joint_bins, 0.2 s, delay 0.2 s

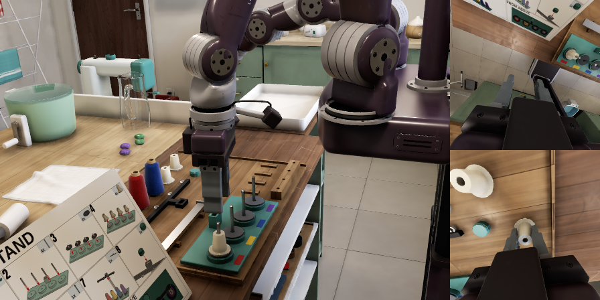R joints 10 77 23 42 0 39 -10, 554 -271 38, -1 0 -100, 1 -100 0, 29. L joints 51 0 42 111 1 27 -41, 245 411 282, 1 0 -100, 18 -98 0, 46. Torso joints 912. Base. Camera -40 1059 650, 35 -86 -38, -93 -36 -4

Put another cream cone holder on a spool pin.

128 114 133 138 128 128 128 0 128 128 128 128 128 128 128 124 128 128 128 128
